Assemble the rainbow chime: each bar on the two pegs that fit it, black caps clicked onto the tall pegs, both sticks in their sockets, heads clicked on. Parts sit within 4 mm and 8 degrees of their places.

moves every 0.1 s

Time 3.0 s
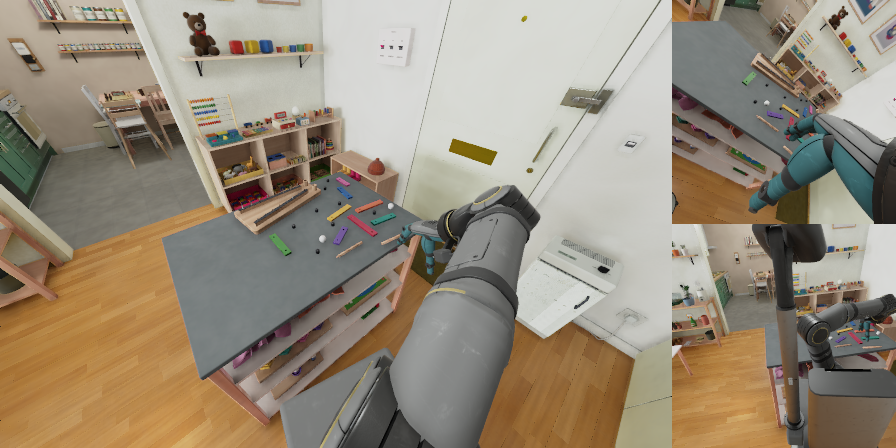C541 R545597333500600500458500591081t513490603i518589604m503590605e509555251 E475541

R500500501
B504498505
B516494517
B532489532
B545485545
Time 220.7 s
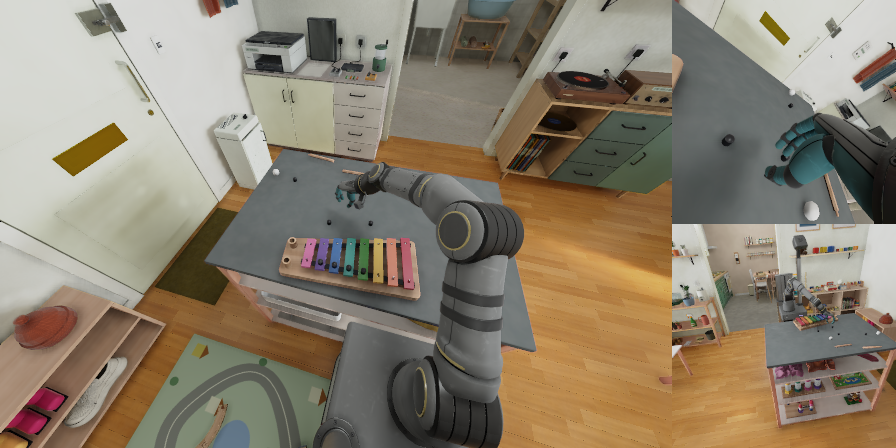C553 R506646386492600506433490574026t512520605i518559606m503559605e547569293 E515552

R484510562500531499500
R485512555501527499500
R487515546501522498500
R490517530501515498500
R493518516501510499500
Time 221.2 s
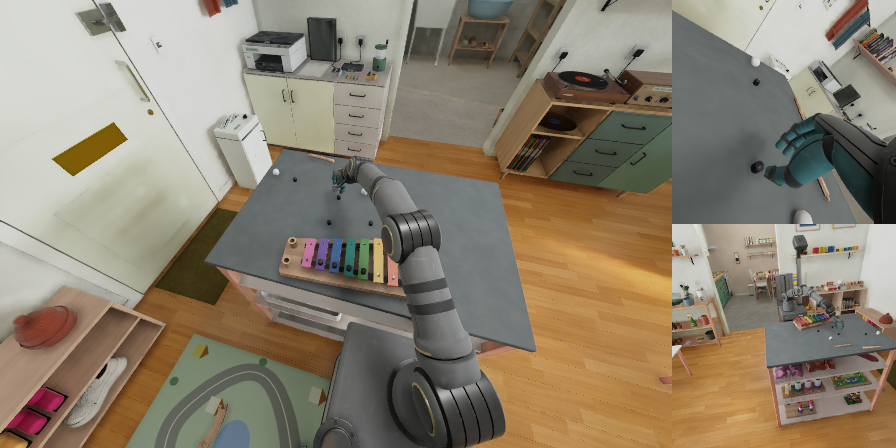C553 R501651406496600508461492592026t512520605i518559606m503559605e529585303 E515552

R496514506
hold
R498503499
hold
hold
R498508497500500499500
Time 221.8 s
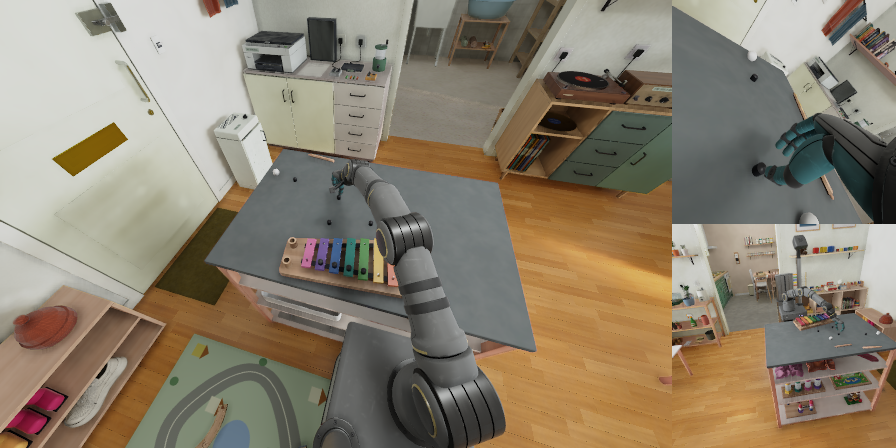C553 R501653408496600508464491593026t513520605i518559606m503559605e527589304 E515552

R499516497
R499521497
R499521497
R498517498
R498514498
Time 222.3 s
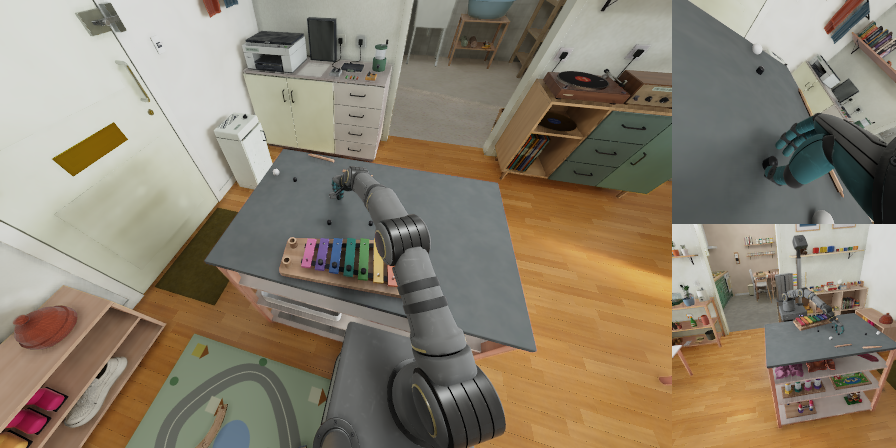C553 R501660407497600508464491593026t512520605i518559606m503559605e526592305 E515552

R498509498
R499505498
hold
hold
hold
Rt500504500i499496500m500498500
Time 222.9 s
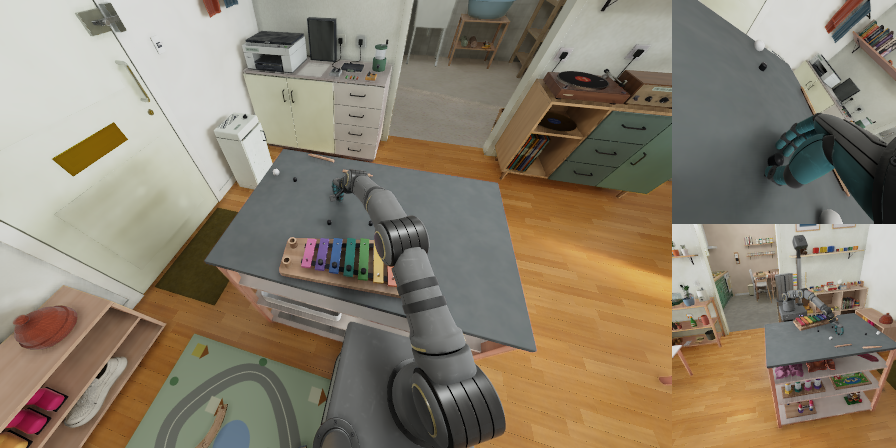C553 R501663408497600508464491593026t512520605i518559606m503559605e527593305 E515552

Rt500506500i499494500m500495500
Ri500494500
Rt500505500i500493500m500495500
Rt500504500i500493500m500495500
Rt500504500i500493499m500495500
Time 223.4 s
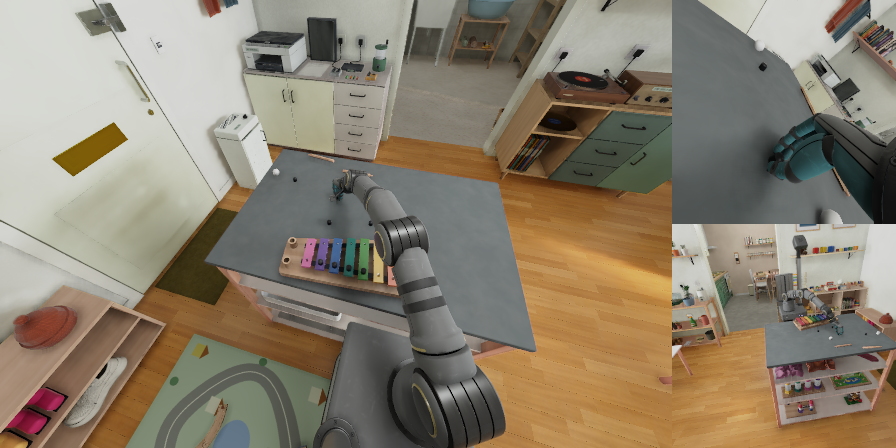C553 R501663408497600508464491593012t513527605i518550606m503552605e527593305 E515552

Rt500499500i500498499m500495500
Rt500500499
Rt501507498i500495499m501500499
Rt501512497i500493498m501500499
R498499497
